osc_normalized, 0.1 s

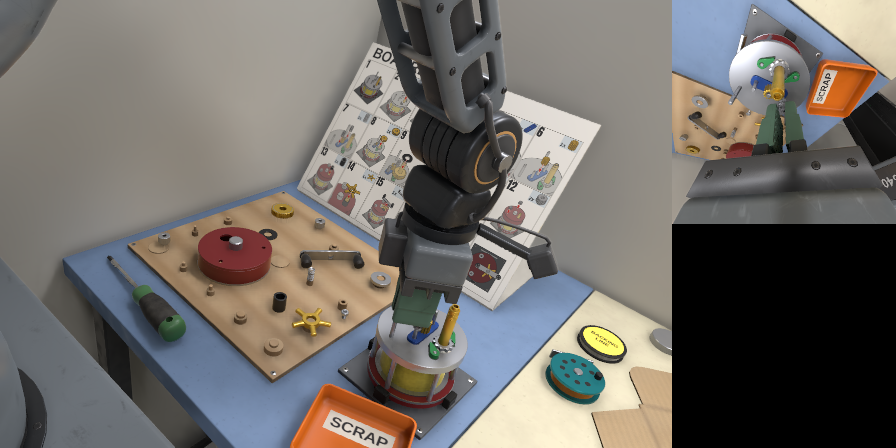R 461 -107 109, 0 0 -100, -80 -60 0, 8. Base. Camera 58 -277 455, 70 49 -52, 64 -75 15

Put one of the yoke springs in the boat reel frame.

[0.001, 0.000, -0.014, 0.000, 0.000, 0.000, 0.85, 0.000, 0.000, 0.000]
